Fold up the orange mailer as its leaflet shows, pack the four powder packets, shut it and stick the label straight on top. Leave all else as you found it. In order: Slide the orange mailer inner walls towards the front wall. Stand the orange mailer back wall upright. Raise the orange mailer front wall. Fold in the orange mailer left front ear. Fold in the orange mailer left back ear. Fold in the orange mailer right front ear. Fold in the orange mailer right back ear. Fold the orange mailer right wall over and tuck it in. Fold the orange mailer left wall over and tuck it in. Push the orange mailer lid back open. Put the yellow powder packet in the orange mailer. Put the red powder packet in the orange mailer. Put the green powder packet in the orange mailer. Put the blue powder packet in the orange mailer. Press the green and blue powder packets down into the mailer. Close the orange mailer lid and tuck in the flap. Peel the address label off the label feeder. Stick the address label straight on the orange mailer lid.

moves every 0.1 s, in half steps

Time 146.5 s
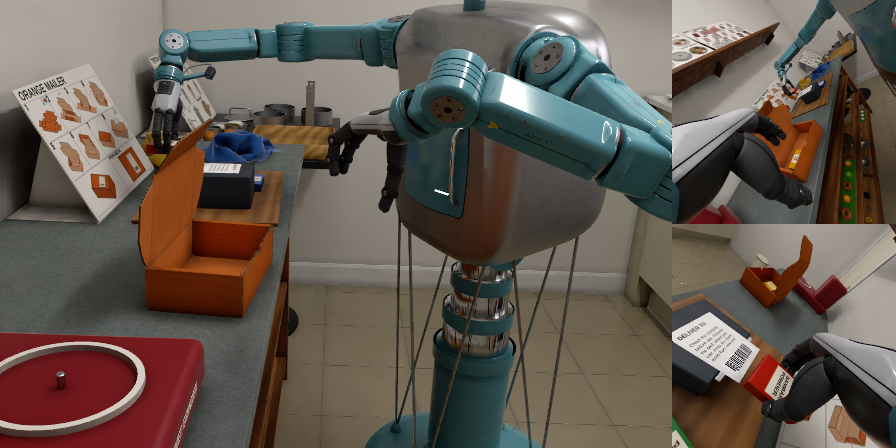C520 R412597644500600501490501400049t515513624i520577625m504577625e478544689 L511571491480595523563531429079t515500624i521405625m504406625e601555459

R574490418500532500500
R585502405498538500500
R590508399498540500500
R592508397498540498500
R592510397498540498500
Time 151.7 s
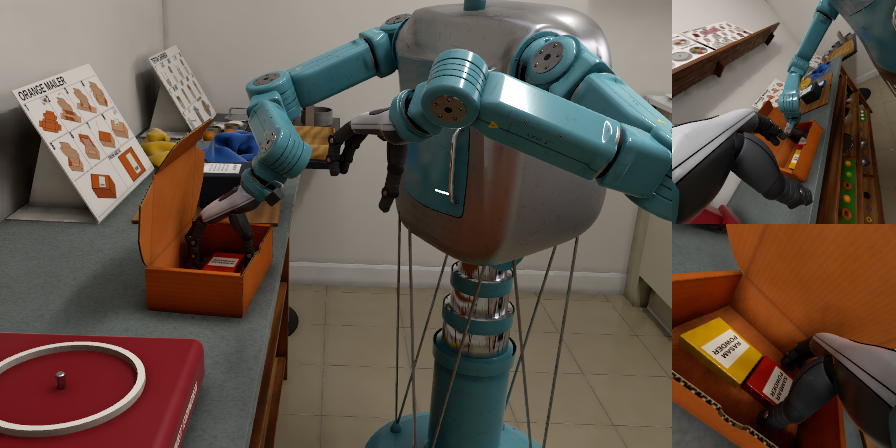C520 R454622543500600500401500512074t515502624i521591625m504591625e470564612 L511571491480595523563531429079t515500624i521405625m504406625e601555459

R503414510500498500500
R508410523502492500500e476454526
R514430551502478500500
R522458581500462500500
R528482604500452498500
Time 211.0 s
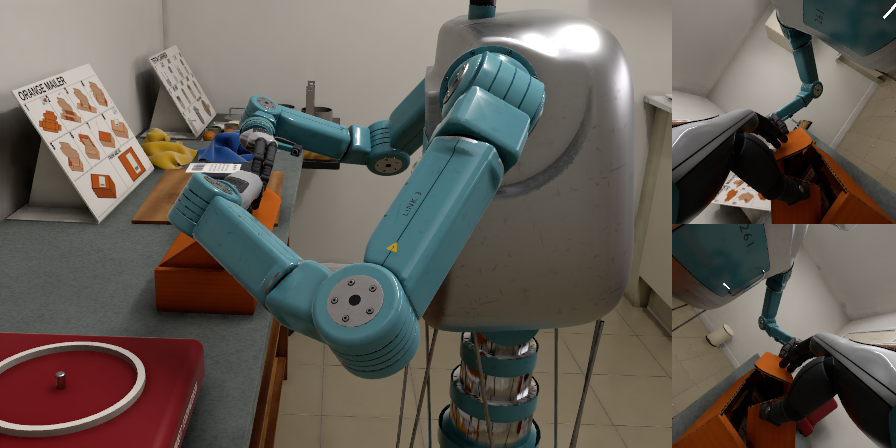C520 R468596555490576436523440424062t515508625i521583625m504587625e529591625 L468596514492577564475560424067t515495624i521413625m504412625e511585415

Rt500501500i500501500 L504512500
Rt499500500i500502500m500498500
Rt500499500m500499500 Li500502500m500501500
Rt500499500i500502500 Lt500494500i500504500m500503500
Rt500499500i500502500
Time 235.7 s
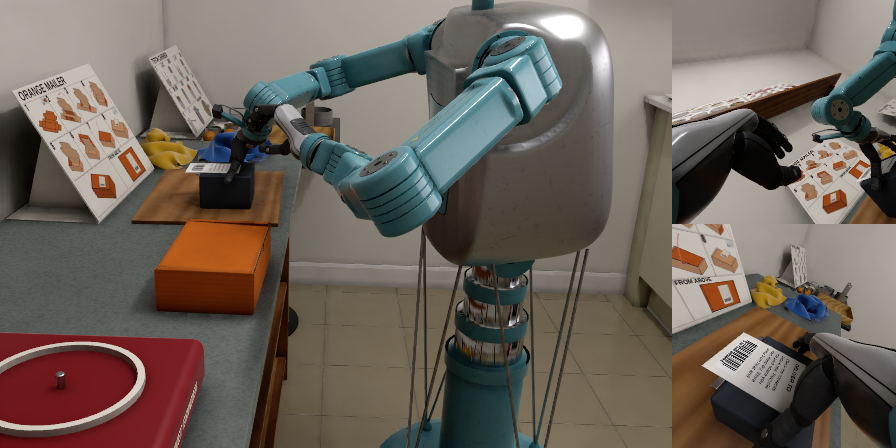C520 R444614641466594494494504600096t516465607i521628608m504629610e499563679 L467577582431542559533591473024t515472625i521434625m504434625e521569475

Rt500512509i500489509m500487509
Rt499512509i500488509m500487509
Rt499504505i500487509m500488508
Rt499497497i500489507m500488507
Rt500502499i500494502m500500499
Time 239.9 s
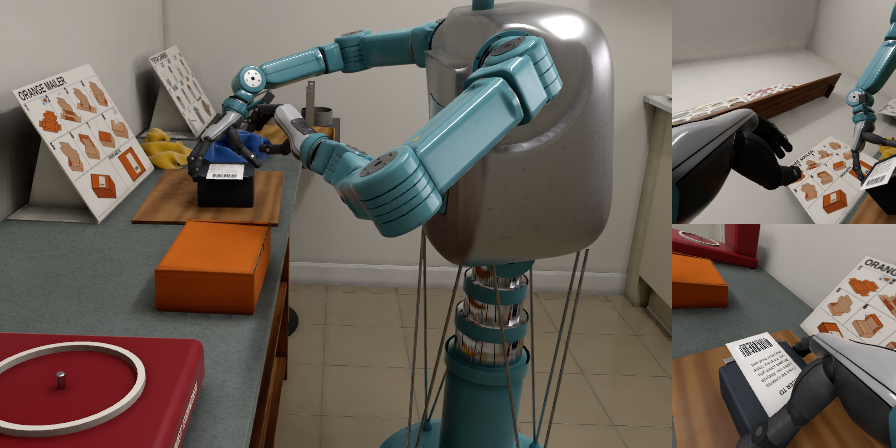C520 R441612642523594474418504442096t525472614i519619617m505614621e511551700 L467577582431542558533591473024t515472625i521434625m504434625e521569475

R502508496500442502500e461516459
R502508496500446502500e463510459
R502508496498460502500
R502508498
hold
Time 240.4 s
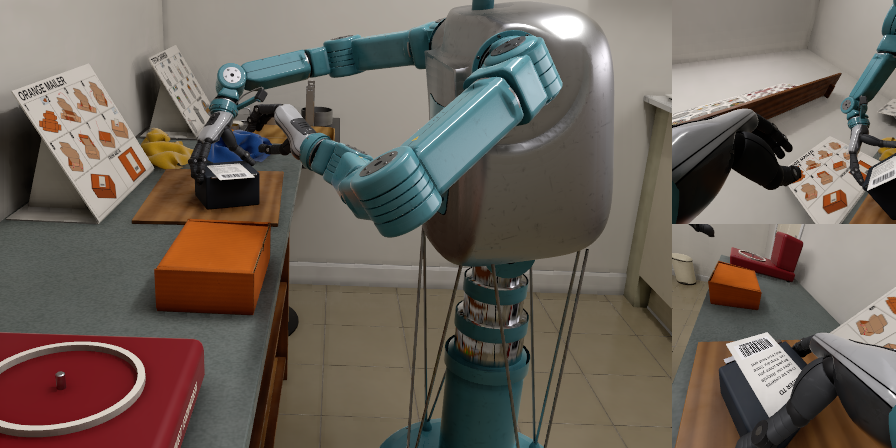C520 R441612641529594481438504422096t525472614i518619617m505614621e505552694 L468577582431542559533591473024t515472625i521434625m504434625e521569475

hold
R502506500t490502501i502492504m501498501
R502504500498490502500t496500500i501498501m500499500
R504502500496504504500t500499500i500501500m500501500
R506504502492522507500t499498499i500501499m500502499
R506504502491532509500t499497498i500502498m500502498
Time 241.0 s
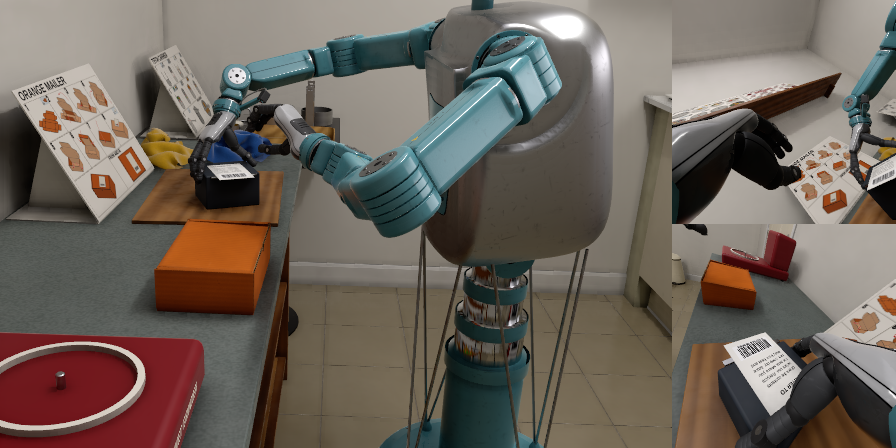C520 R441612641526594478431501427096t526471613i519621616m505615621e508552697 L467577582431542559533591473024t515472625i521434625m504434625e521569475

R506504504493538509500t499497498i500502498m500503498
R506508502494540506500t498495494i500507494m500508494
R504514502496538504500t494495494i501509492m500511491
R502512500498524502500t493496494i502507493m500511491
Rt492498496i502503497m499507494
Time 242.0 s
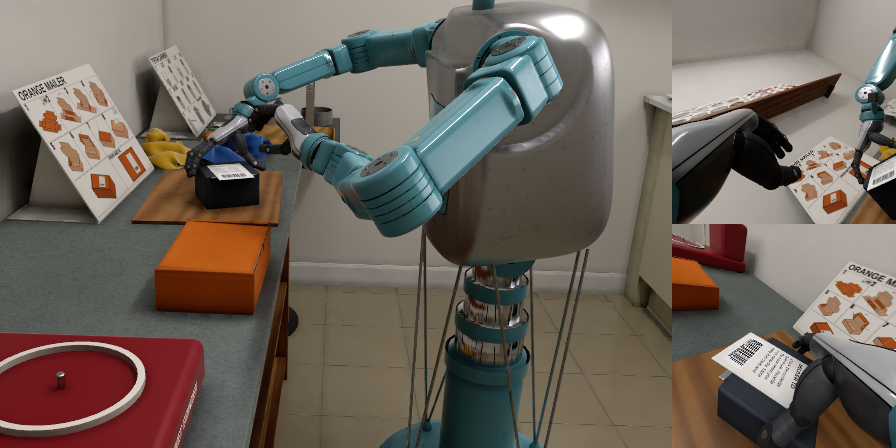C520 R442614641512594468411496454096t516463605i521626610m504627611e516550704 L468577581431542559533591473024t515472625i521434625m504434625e521569475

Ri500489509m500488509
Rt498501501i500488508m500488508
Ri500496502m500487507
Rt498502502i500496502m500497501
Rt497505504i500493503m500501498
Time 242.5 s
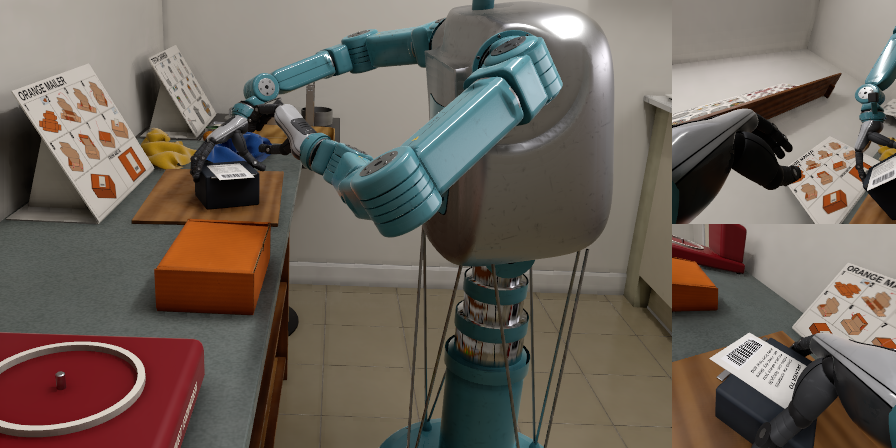C520 R442614642512594468411495454096t518463606i521618617m504613623e516550704 L468577582431542559533591473024t515472625i521434625m504434625e521569475

hold
hold
Rm500499500
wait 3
R500506500500498498500t498502501i500497502
R502502500502498496500t500500499i500500501m500501500e494492496
R502500500504498494500t500499499i500501499m500501499
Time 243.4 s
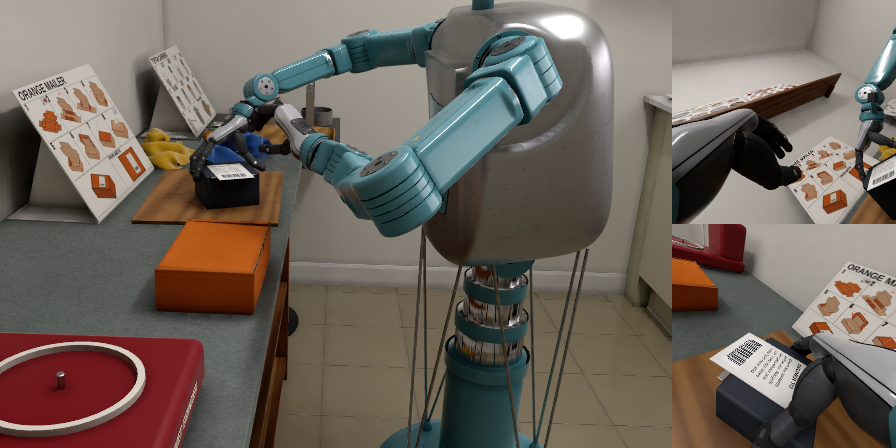C520 R442614642513594468411496454096t518463606i522620617m504614620e516549704 L467577582431542558533591473024t515472625i521434625m504434625e521569475

R502498502504498494500t500499499i500500499m500502498
Ri500501499m500503498
Ri500502498m500503498
Ri500502498m500503498
Ri499502498
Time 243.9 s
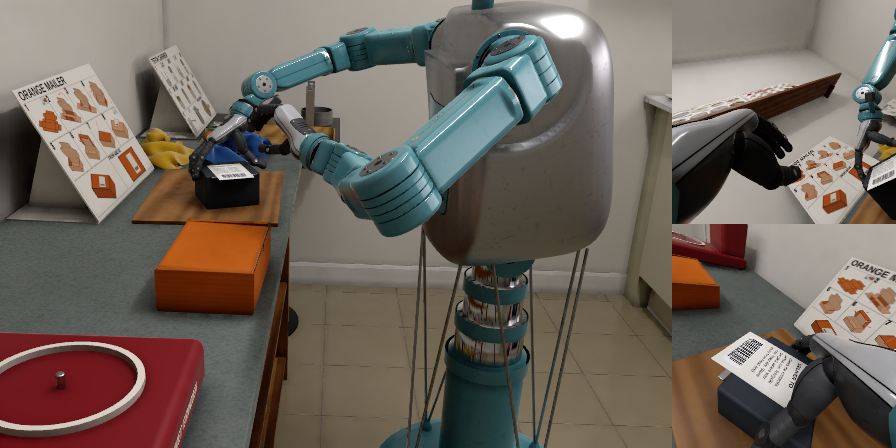C520 R443613642516594470412500453096t518462605i522622614m504619617e515549704 L467577582431542559533591473024t515472625i521434625m504434625e521569475

Rt497504503i499494504m500498502
Rt497509508i499487508m500492506
Rt498513510i500485509m500489507
Rt499506506i500498500m500488506
Rt499502500i500492503m500499499
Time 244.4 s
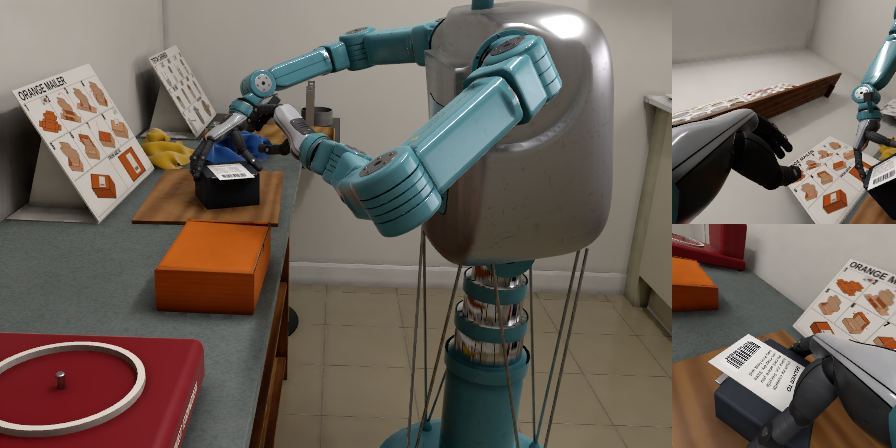C520 R442613642515594469411499454096t516471614i521617618m504612623e515548704 L467577581431542559533591473024t515472625i521434625m504434625e522569475

Rt499501500
Rt499502500i500493504m500499499
Ri500492503
R504506500t500505503i500491504
hold
hold
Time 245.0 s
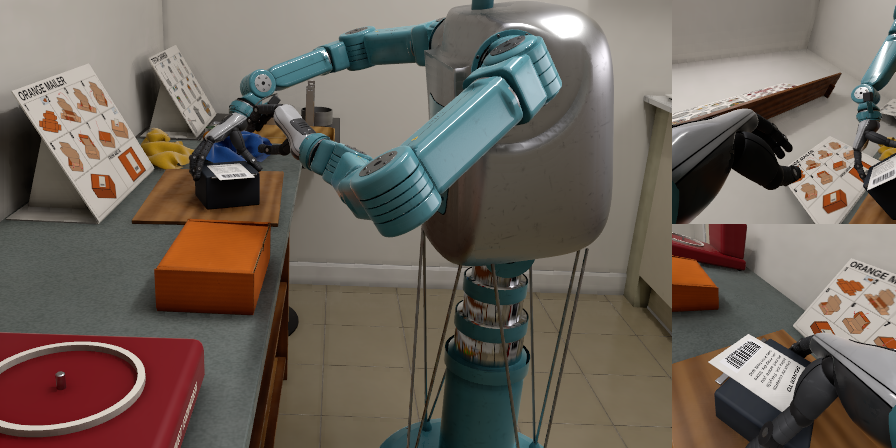C520 R442613642515594469411499454096t516473614i521615619m504613621e515548704 L467577582431543559533591473024t515472625i521434625m504434625e522569475

R506508502t499499499i500494503
Rt499496497
hold
Rt500499499i500494502m500499500
R506508502502496498500
R504508502502484498500m500499500
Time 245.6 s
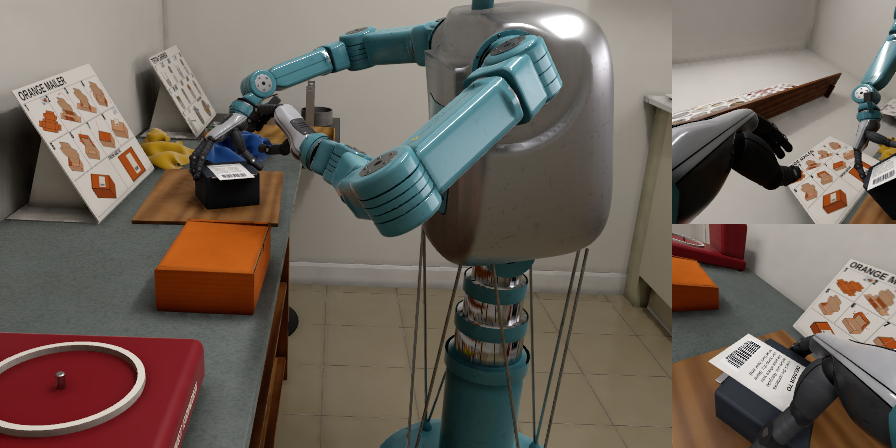C520 R442613642515594470412499453096t515469611i521616619m504613621e515549704 L467577582431542559533591473024t515472625i521434625m504434625e522569475

R502508500502468498500
R502508498500458498500
R504508496500456498500
R502508498500456500500
R502508498500456500500t495500498i503491504
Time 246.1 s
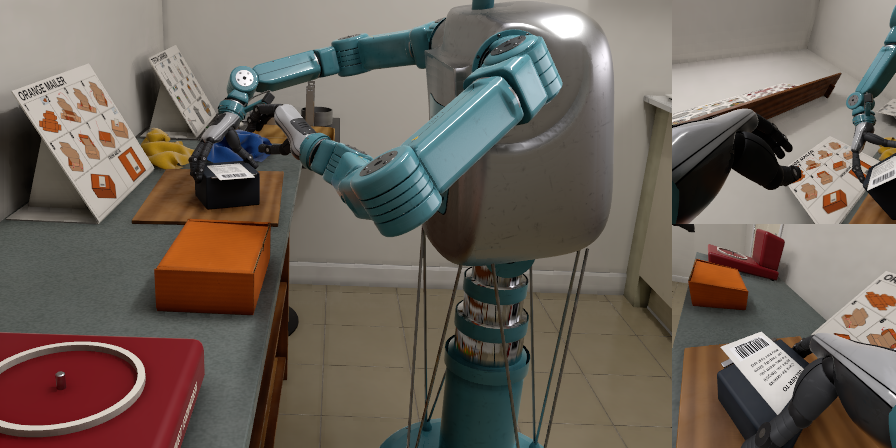C520 R442613642524594476430500429096t521471613i517618617m503614621e510552698 L467577582431542558533591473024t515472625i521434625m504434625e521569475

R502508496500454500500t490499498i505489505
R502508496500452500500
R504510498500464500500t489506503i507490505m502500500
Rt493507504i505492505m501499500
hold
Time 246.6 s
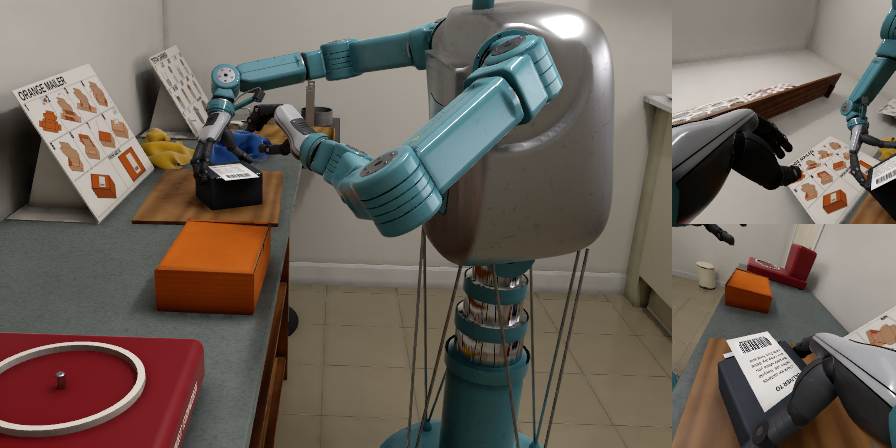C520 R441612642530594483448501414096t523465609i516618617m503613621e504554691 L467577581431542559533591473024t515472625i521434625m504434625e522569475

Rt493508505i504490505m501498501
R506510498i503489505
R506504498t492506503i503494502m501503498
R506498500500492502500t491502501i503503497m501510493
R510494497505504508500t494500499i504509492m501515489
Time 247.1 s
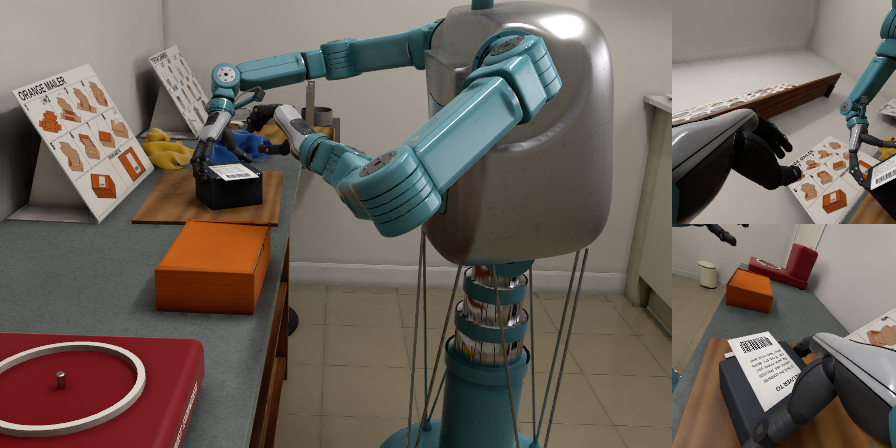C520 R442612642530594484448502414096t521466609i517621615m504618617e504554691 L467577582431543559533591473024t515472625i521434625m504434625e521569475

R512490495509518515500t494499499i504509492m501512491e534476546
R512490495509528517500t495499498i504508493m500507494e540470549
R512490495509532517500t497500499i502503498
R510494495511534515500
R508502495513534513500i500499501
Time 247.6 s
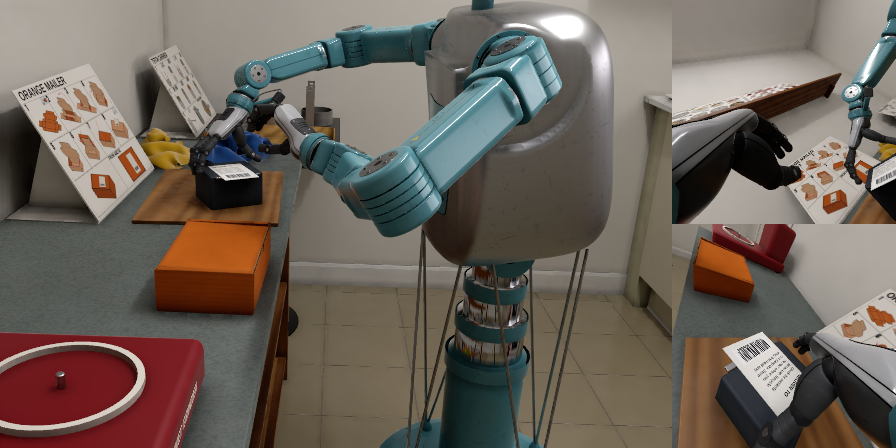C520 R444610641512599489426501432096t515465607i521629608m504628610e512547702 L467577582431542559533591473024t515472625i521434625m504434625e521569475

R504508496513536513500
R502508498511534511500
R502504498507522508500
R500502500502508502500
hold
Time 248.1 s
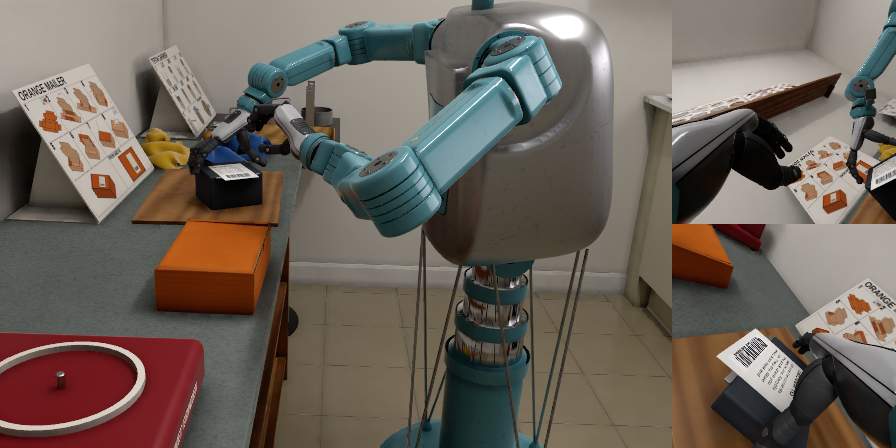C520 R444611641504600494415500448096t515466607i521628608m504628610e514545704 L467577582431542559533591473024t515472625i521434625m504434625e521569475

hold
Rt500501501i500498502m500498502
Rt500506506i500492507m500493507
Rt500510508i500488509m500489509
Rt500510508i500487509m500488509
Rt500509505i500487508m500487508
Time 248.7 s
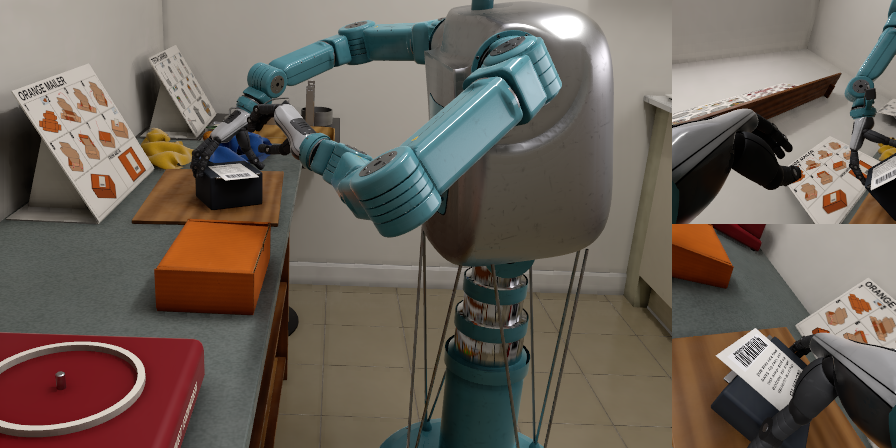C520 R444611641504600494415500448096t515474615i521618617m504618618e514545704 L467577582431542559533591473024t515472625i521434625m504434625e521569475

Rt500505503i500494504m500488507
Rt500500501i500499500m500498501
R504504502t500502500i500493502m500499498
Rt501513505i500485504m500495499
Rt501523507i500479506m500489501
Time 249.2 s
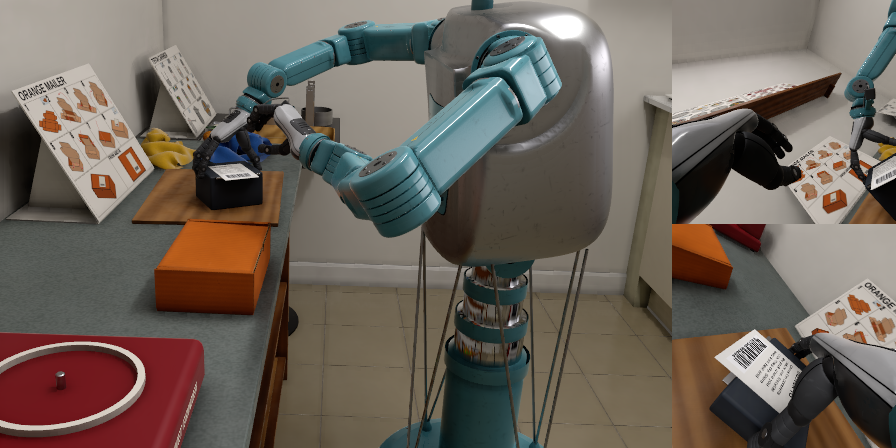C520 R444611640503600494415500448096t515479618i521614619m504613621e514545704 L467577582431543559533591473024t515472625i521434625m504434625e521569475

hold
Rt501525506i500476507m500486503
Rm500486504
Ri499476507
hold
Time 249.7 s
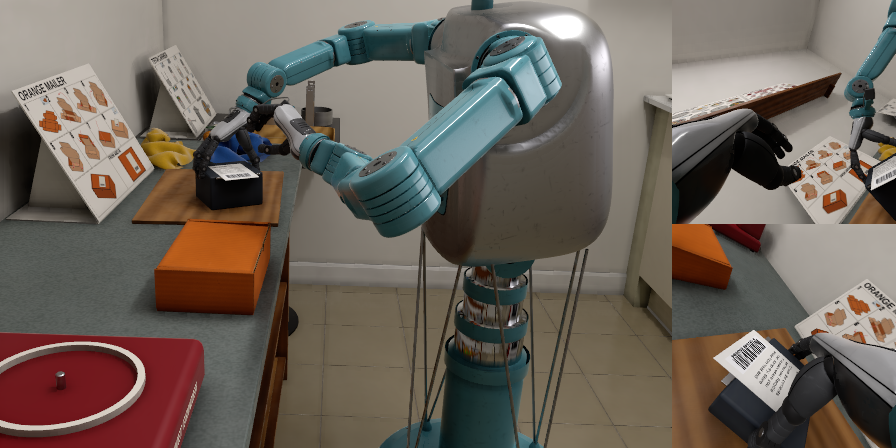C520 R443611640503600494415499448096t515482619i521613620m504611622e514545704 L467577582431543559533591473024t515472625i521434625m504434625e521569475

hold
hold
hold
R504504502502486498500
R504504502502470498500
R504504502502462498500
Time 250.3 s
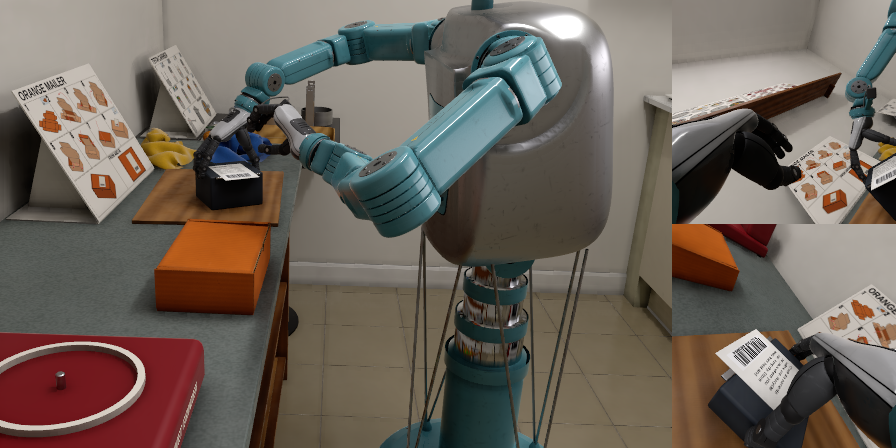C520 R443611640503600494418499443096t519482620i519614620m502611623e514545703 L467577582431543559533591473024t515472625i521434625m504434625e521569475

R506504500502460498500t491524505i503474507m503487502
R506504500502458498500t485524505
R504504498502458498500t482524505i505474507m504489501
R504504498502470498500t481525505i505474507
Rt480526505i506475507
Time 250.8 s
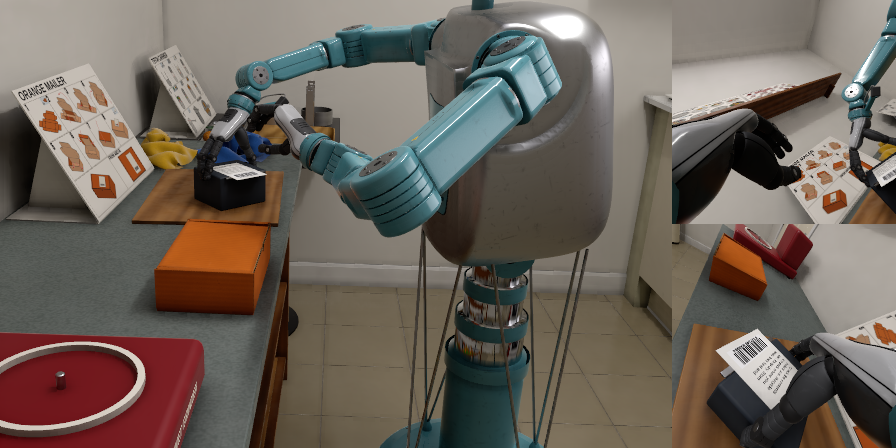C520 R444611641505600495438499421096t523480619i518612620m502609623e512547702 L467577582431543559533591473024t515472625i521434625m504434625e521569475

hold
Rt481527504m504490501
L500502506
Rt481528504i505476506 L499516534500504500500
L497530564500506500500
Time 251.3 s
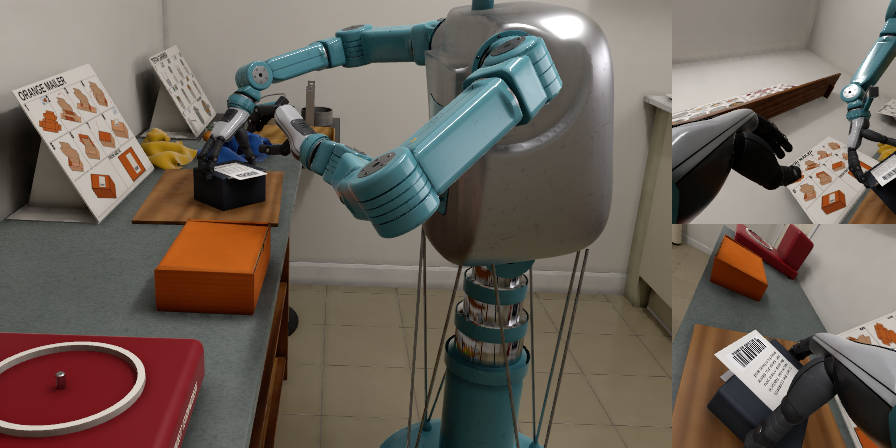C520 R444611641505600495438499421096t518480619i520612620m504610623e512547702 L467578584431542559532591472024t515472625i521434625m504434625e520571478

L498538580500508500500e467532567
L498538582500508500500e469528569
L498536580500508500500e475528570
L500538580500510500500e479530570
L498538582500510500500e483526571
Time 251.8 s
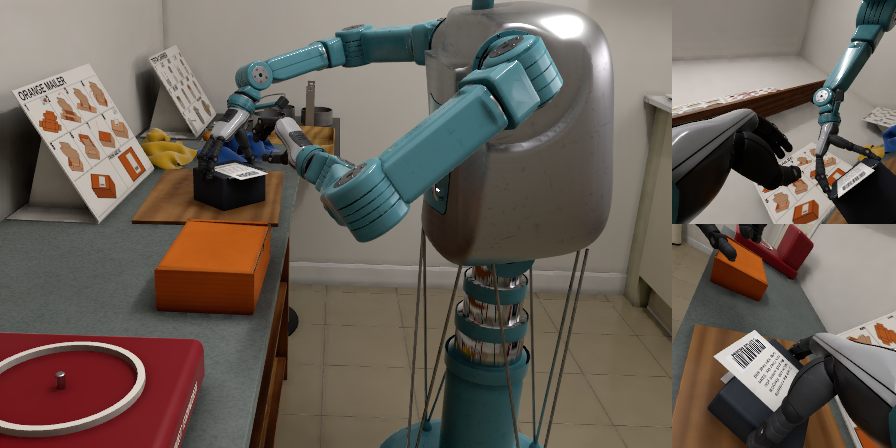C520 R444611641505600495438499421096t516480619i521612620m504610623e512547702 L467588606436542564530591470024t515472625i521434625m504434625e513579496

L498536576500508500500e487522569
L500522548e493512543
Le499504514
hold
hold
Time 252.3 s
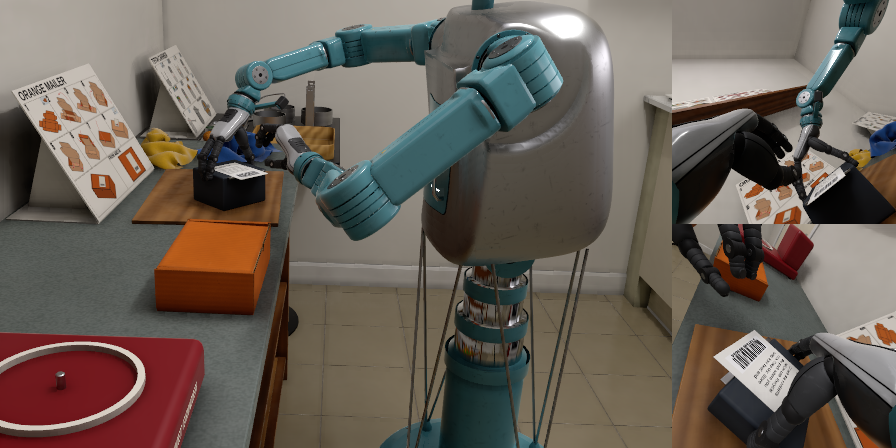C520 R444611641505600495438499421096t515480619i521612621m504610623e512547702 L467593617438542567529591469024t515472625i521434625m504434625e511582506

L497522510498498500500
L493542519498494500500
L494552523500492498500
L492552521500492500500
L490544521500494500500
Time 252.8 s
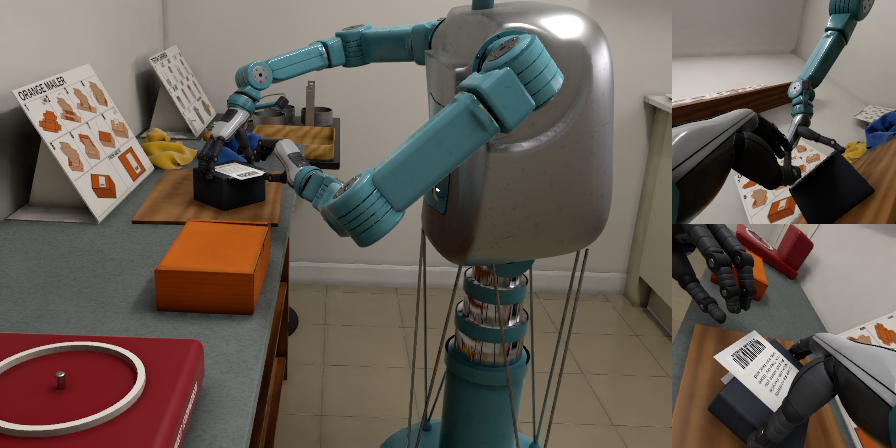C520 R444611641505600495438499421096t515480619i521612621m504610623e512547702 L465603621435542563530591470024t515472625i521434625m504434625e514588513

L486532521
L482520521
L481512519
L479508520
L481506518
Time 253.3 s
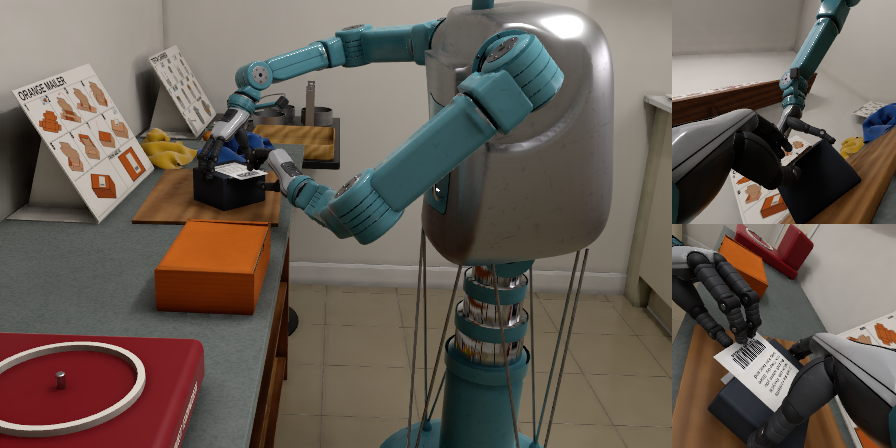C520 R444611641505600495438499421096t515480619i521612621m504610623e512547702 L461608626434542563531591471024t515472625i521434625m504434625e514589521

L489504511
hold
L498500500
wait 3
Lt500494500i500505500m500504500
hold
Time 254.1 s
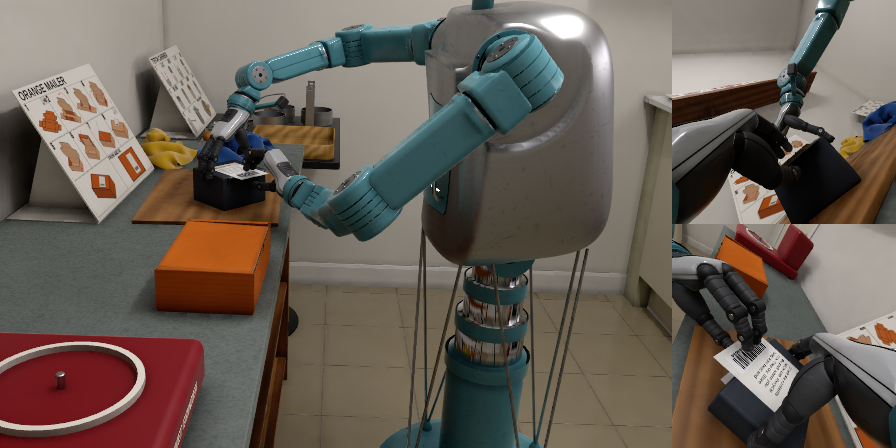C520 R444611641505600495438499421096t515480619i521612621m504610623e512547702 L459609627435542563531591471022t515471625i521434625m504434625e514589523

Li500505500m500504500
Lt500495500i500505500m500504500
Lt500495500i500505500m500504500
Lt500495500i500505500m500504500
Lt500495500i500506500m500504500
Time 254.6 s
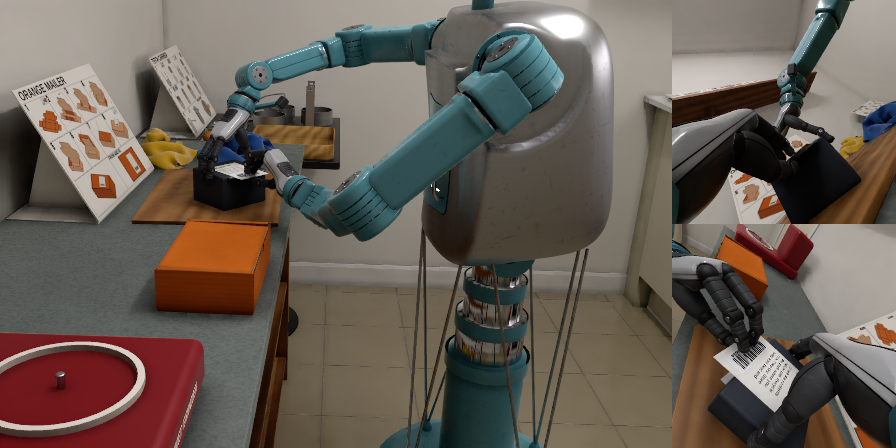C520 R444611641505600495438499421096t515480619i521612621m504610623e512547702 L459609627435542563531591471006t516463625i521443626m504441625e514589523

Lt500495500i500506500m500504500
Lt500495500m500505500
Lt500497499i500500499m500505500
Lt500499499m500505500
Lt500494498i499506498m500500499
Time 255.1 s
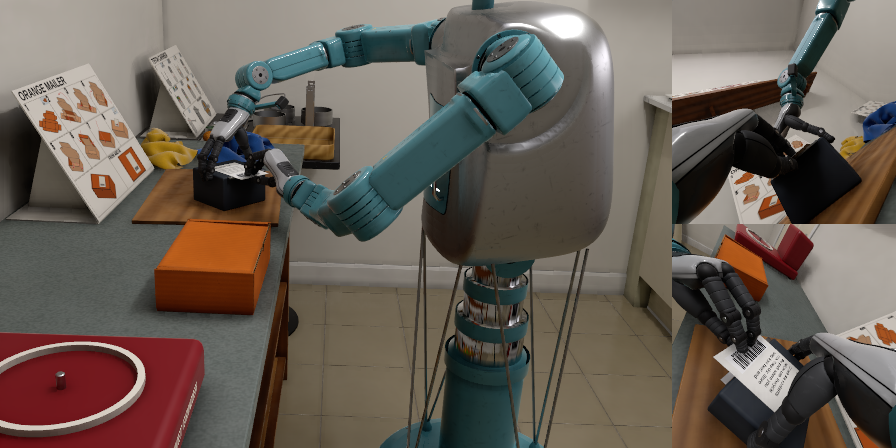C520 R444611641505600495438499421096t515480619i521612621m504610623e512547702 L459608627434542563531591471000t516460625i521445626m504446626e514589523

Lt501488496i499510497m500502498
Lt501482494i499513496m500504497
Li499513495
Lt501484494
Lm501505497
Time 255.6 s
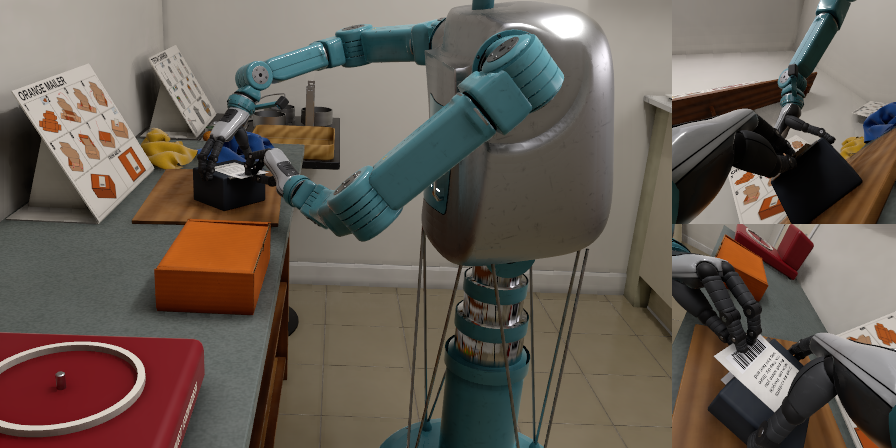C520 R444611641505600495438499421096t515480619i521612621m504610623e512547702 L459608627434542563530591471000t516458624i521446626m504445625e514589523

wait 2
Lm500505498
L500498500
L504484498e491492491
L508470493
L511456489
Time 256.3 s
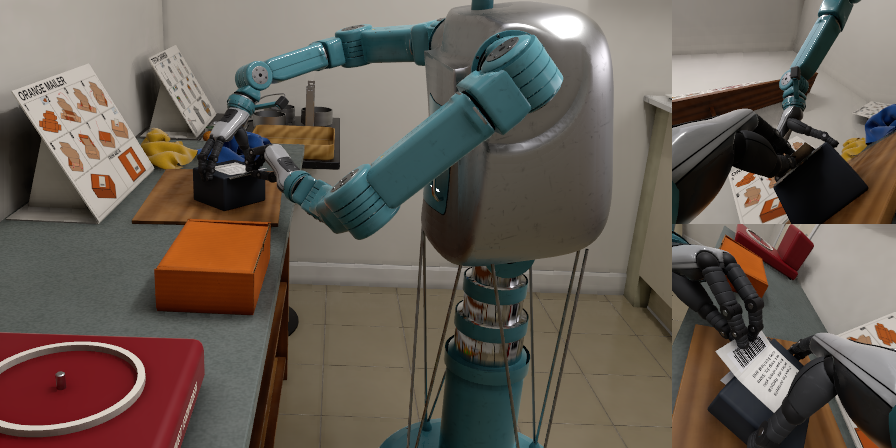C520 R444611641505600495438499421096t515480619i521612621m505610623e512547702 L460605627434542563531591471000t515457624i521447626m504446625e513587521

L511444487
L509434491
L506426494e480472479
L503420492500498500500e477466484
L502428476500494500500e482470475
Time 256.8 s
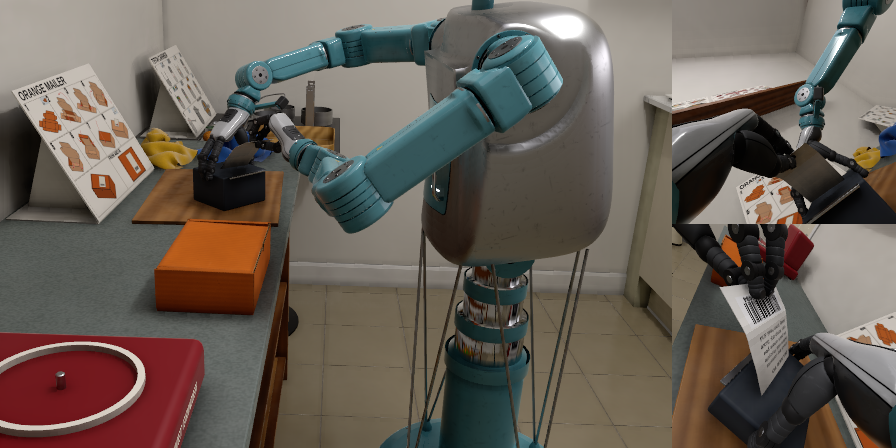C520 R444611641505600495438499421096t515480619i521612621m505610623e512547702 L462587624434543562531590471000t515457624i521447626m504446625e509582515

L502448446500486500500e495482456
L500470418500480500500e509492441
L500490402500476500500e523502432
R502504500502490500500 L500502398500474502500e531506431
Rt487527505 L498506396502474502500e533506433
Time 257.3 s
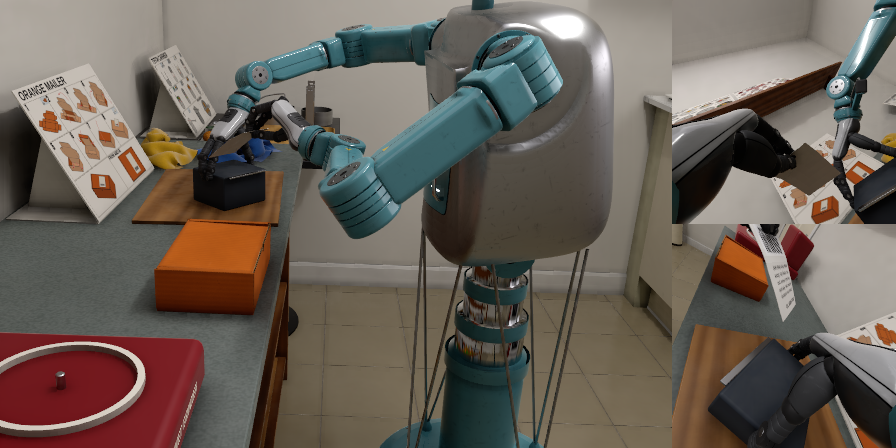C520 R444611641505600495439499421096t515480619i521612621m505610623e512547702 L462580603424543549536590476000t515457624i521447626m504446625e512580500

L498506396502474500500e537504435
L498508396500474500500e539500437
Rt488529505i503477506m501490502 L498506396500474500500e539496439
L498506396500474500500e542494441
L498506396500474500500e542492445
